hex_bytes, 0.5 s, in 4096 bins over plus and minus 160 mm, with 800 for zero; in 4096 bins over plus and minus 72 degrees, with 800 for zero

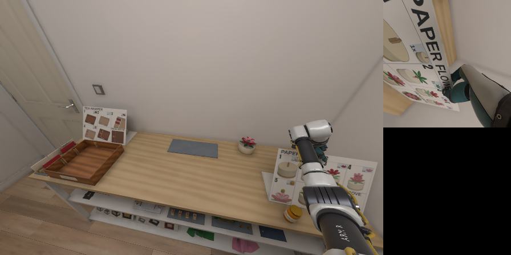R 655 498 434, 59 66 -46, 21 42 88, 0, tips 14 42 123, 20 54 126, 6 55 124, -10 41 57, -21 41 52. Base. Camera 746, 0 57 82, 100 0 0

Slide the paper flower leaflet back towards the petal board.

7F26BB7FD800800800FFF8008008007FC7F97F38008008008058167F7800800800800800800
